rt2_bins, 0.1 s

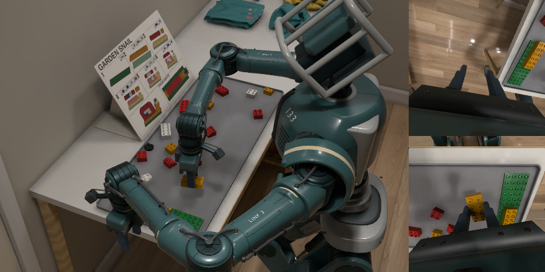R 383 25 81, -1 -2 -100, -6 100 -1, 30. L 461 316 141, 0 1 -100, -18 -98 -1, 46. Base. Camera 73 1073 1188, 19 -73 -65, -97 -25 -1

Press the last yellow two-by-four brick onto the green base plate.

0 129 149 126 127 127 117 210 128 128 128 128 128 128 149 128 128 128
